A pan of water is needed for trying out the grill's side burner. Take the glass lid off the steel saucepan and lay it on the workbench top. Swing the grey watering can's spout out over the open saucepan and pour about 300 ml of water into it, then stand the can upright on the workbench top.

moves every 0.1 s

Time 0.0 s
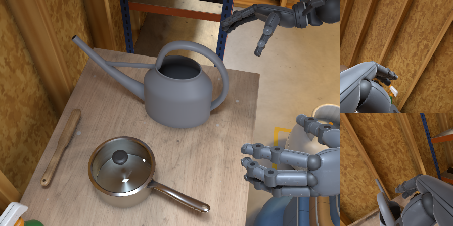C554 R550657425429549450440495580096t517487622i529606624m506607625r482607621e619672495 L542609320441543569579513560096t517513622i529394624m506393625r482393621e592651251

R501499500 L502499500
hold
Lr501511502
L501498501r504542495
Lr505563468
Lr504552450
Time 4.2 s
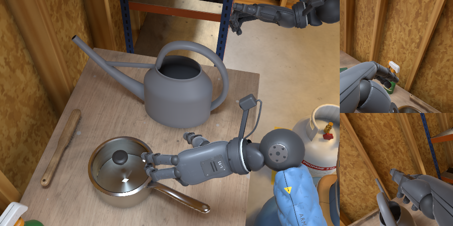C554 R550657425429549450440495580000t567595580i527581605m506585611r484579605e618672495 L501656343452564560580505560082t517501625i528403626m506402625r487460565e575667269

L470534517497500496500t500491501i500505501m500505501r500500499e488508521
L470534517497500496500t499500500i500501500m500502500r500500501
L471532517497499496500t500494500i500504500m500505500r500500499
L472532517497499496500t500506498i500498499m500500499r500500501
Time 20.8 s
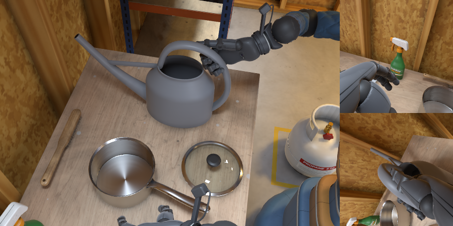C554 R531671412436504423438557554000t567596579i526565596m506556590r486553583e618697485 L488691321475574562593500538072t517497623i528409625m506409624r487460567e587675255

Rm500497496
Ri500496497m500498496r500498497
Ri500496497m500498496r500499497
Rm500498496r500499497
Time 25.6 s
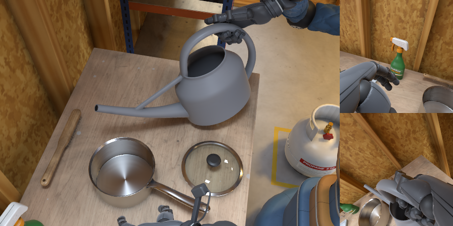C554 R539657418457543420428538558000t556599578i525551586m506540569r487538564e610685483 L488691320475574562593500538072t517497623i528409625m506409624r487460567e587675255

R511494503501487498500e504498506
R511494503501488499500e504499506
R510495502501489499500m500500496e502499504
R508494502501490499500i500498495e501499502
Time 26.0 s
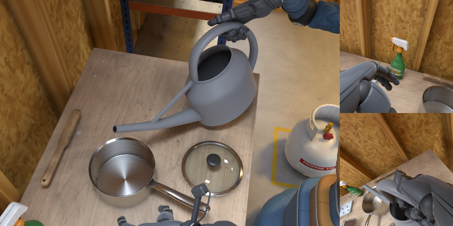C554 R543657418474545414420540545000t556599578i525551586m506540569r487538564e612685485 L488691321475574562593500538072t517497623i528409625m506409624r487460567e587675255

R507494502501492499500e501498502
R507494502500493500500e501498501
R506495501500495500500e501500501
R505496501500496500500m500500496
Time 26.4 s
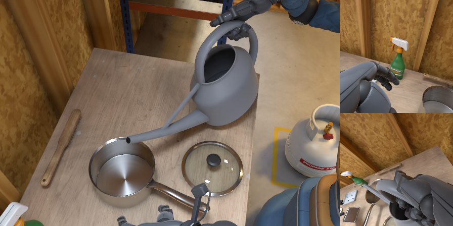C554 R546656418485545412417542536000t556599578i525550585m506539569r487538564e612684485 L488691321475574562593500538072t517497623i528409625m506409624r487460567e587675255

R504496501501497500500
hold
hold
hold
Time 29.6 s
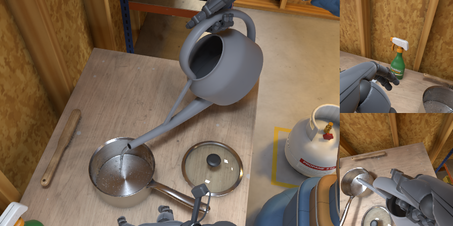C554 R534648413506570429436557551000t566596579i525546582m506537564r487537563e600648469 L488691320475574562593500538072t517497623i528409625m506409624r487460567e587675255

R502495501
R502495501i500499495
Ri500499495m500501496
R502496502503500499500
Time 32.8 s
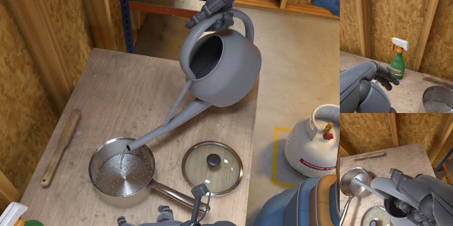C554 R533648413506571430436556552000t568595579i524541577m506535560r487536562e600647468 L488691320475574562593500538072t517497623i528409625m506409624r487460567e587674255

Ri500499495
hold
hold
hold
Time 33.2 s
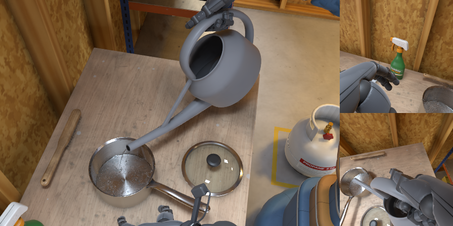C554 R533648413506571430436557552000t568595579i524541577m506535560r487536562e600647468 L488691320475574562593500538072t517497623i528409625m506409624r487460567e587674255

hold
hold
hold
R502496501501500500500
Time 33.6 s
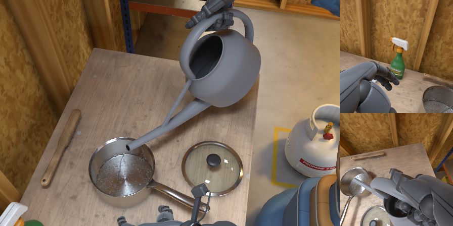C554 R533648413506571430436557552000t568595579i524541577m506535560r487536562e600647468 L488691320475574562593500538072t517497623i528409625m506409624r487460567e587674255

hold
hold
R503496502r500501496
Ri500499495
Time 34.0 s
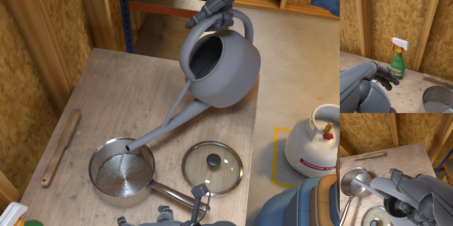C554 R533648413506571430436557552000t568595579i524541576m506535560r487536562e600647469 L488691320475574562593500538072t517497623i528409625m506409624r487460567e587674255

hold
hold
hold
hold
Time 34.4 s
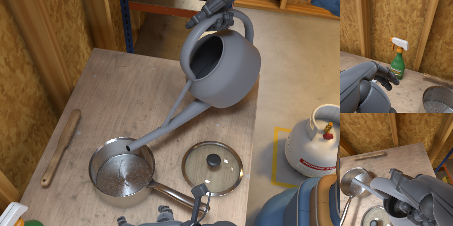C554 R534648413506571430436557552000t568595579i524540576m506535560r487536562e600647469 L488691320475574562593500538072t517497623i528409625m506409624r487460567e587674255

R501496500502500499500
R500496499503500498500
R499496498503500498500
R498496498503500498500
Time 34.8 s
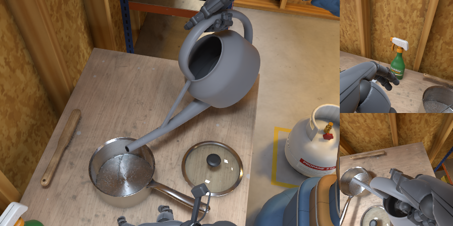C554 R533648412507572430437557552000t567595579i524540576m506535559r487536562e599646467 L488691320475574562593500538072t517497623i528409625m506409624r487460567e587674255

R499496499503500498500i500499495
R500496500
R501497501503500499500
R502496501
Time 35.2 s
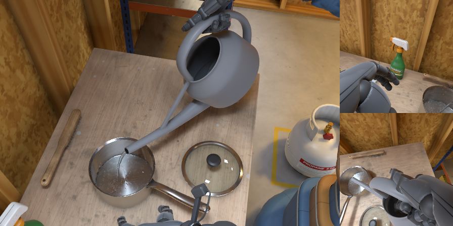C554 R531648412508573432438557553000t567595579i524539575m506534559r487536562e599645464 L488691320475574562593500538072t517497623i528409625m506409624r487460567e587674255

hold
Ri500500495
hold
hold
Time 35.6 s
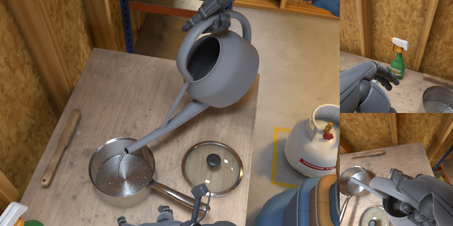C554 R531648412509573432438557554000t567595579i524539574m506534559r487536562e599645464 L488691320475574562593500538072t517497623i528409625m506409624r487460567e587674255

hold
R503496502
hold
hold
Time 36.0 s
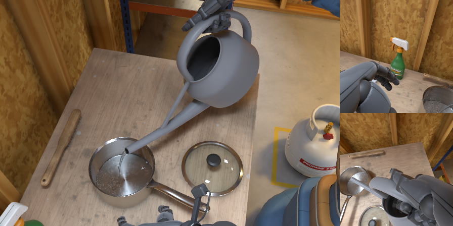C554 R532648412508573432438557554000t567595579i524539574m506534559r487536562e599645464 L488691320475574562593500538072t517497623i528409625m506409624r487460567e587674255

hold
hold
hold
hold
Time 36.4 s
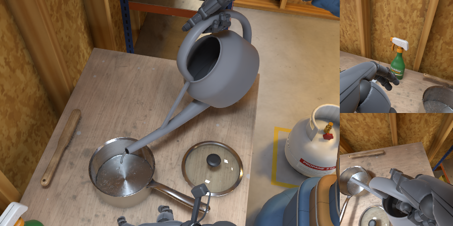C554 R532648412508573432438557554000t567595579i524539574m506534559r487536562e599645464 L488691320475574562593500538072t517497623i528409625m506409624r487460567e587674255

hold
hold
hold
hold
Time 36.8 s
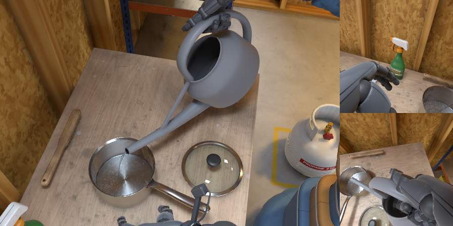C554 R532648412508573432438557554000t567595579i524539574m506534559r487536562e599645464 L488691320475574562593500538072t517497623i528409625m506409624r487460567e587674255

hold
Ri500499495
hold
hold
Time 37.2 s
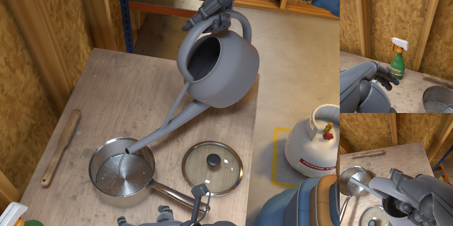C554 R532648412508573432438557554000t567595579i524538574m506534559r487536562e599645464 L488691320475574562593500538072t517497623i528409625m506409624r487460567e587674255

hold
hold
hold
hold
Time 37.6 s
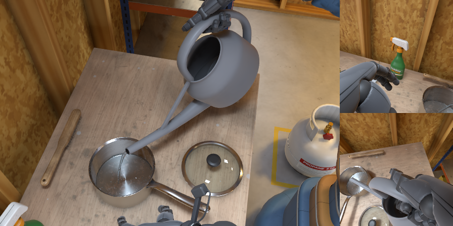C554 R532648412508573432438557554000t568595579i524538574m506534559r487536562e599645464 L488691320475574562593500538072t517497623i528409625m506409624r487460567e587674255

hold
hold
hold
hold
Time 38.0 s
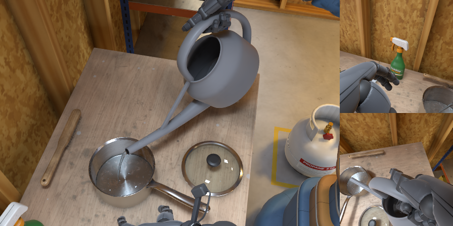C554 R532648412508573432438557554000t568595579i524538573m506534559r487536562e599645464 L488691320475574562593500538072t517497623i528409625m506409624r487460567e587674255

hold
hold
hold
hold
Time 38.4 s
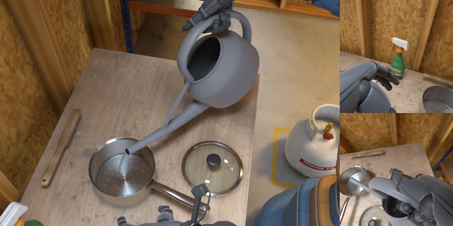C554 R532648412509573432438557554000t568595579i524538573m506534559r487536562e599645464 L488691320475574562593500538072t517497623i528409625m506409624r487460567e587674255

hold
hold
hold
hold
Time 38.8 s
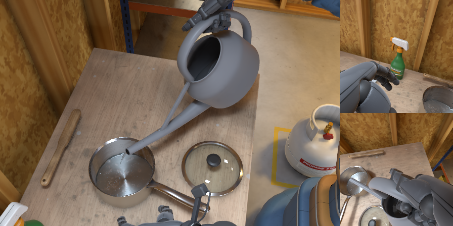C554 R532648412509573432438557554000t568595579i524538573m506534559r487536562e599645464 L488691320475574562593500538072t517497623i528409625m506409624r487460567e587674255

hold
hold
hold
hold
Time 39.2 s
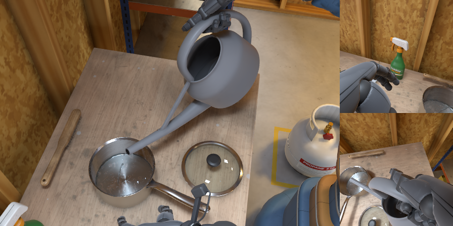C554 R532648412509573432438557554000t568595579i524538573m506534559r487536562e599645464 L488691320475574562593500538072t517497623i528409625m506409624r487460567e587674255

hold
hold
hold
hold
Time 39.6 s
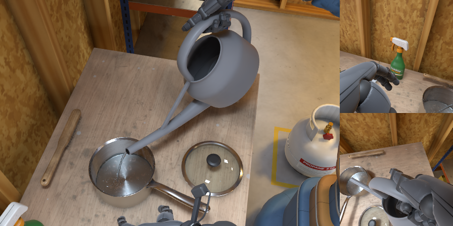C554 R532648412509573432438557554000t568595579i524538573m506534559r487536562e599645464 L488691320475574562593500538072t517497623i528409625m506409624r487460567e587674255

Ri500500495
hold
hold
hold
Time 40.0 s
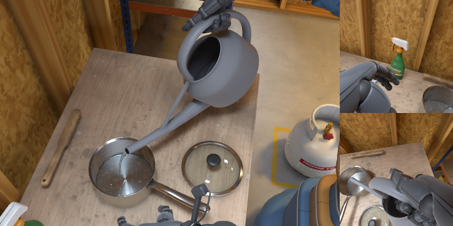C554 R532648412509573432438557554000t568595579i524538573m506534559r487536562e599645464 L488691320475574562593500538072t517497623i528409625m506409624r487460567e587674255

hold
hold
hold
hold
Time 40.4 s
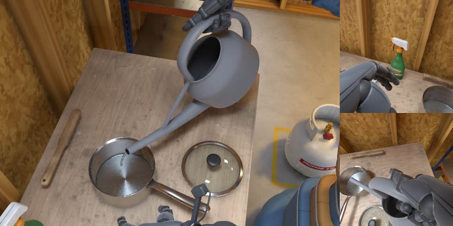C554 R532648412509573432438557554000t568595579i524538573m506534559r487536562e599645464 L488691320475574562593500538072t517497623i528409625m506409624r487460567e587674255

hold
hold
hold
hold
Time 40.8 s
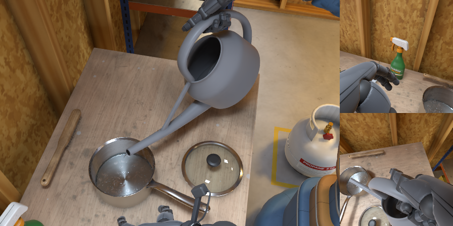C554 R532648412509573432438557554000t568595579i524538573m506534559r487536562e599644464 L488691320475574562593500538072t517497623i528409625m506409624r487460567e587674255

hold
hold
R505499502500500500500e503499505
R508501504500501501500e505504513 Le498503503
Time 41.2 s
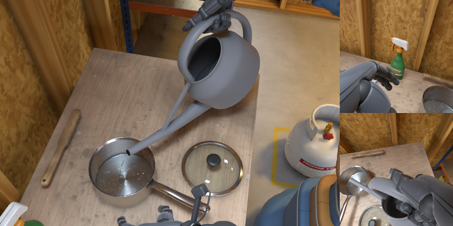C554 R532649412508573432438557553000t568595579i524538573m506534558r487536562e599645465 L488691320475574562593500538072t517497623i528409625m506409624r487460567e587675255

R511504507500501502500e507507519 Le498501503
R513506507499501503500e508510522 Le498500503
R515510508498501503500e509516524 Le497500503
R516509508497501503500e511518523
